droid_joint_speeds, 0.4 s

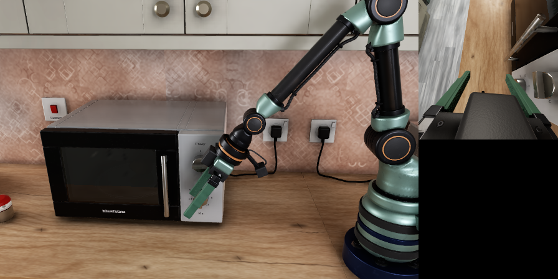R joints 2 7 133 6 -1, 437 -13 97, 56 -2 -83, -2 -100 1, 80. Camera 352 642 490, 7 -94 -35, -100 -7 0

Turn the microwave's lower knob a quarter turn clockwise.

[0.01, 0.09, 0.19, -0.49, -0.01, 0.00]
